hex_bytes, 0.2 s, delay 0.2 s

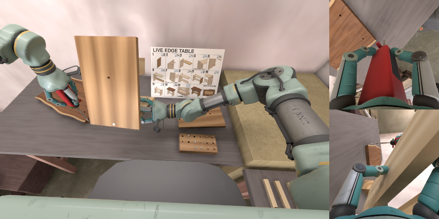R -135 470 339, -99 13 6, -7 -81 59, 90, tips 0 4 131, 72 28 138, -69 37 143. L -385 424 369, 0 100 0, 84 0 -54, 39, tips 0 25 145, 22 -15 146, -28 -12 146. Base. Head 2 53. Camera 1524, 0 80 60, 100 0 0

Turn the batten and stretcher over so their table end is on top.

87579084A7ED867A2E564800800800800800800800800800800800800800800800D3D800800800800800800800800800800800800800800
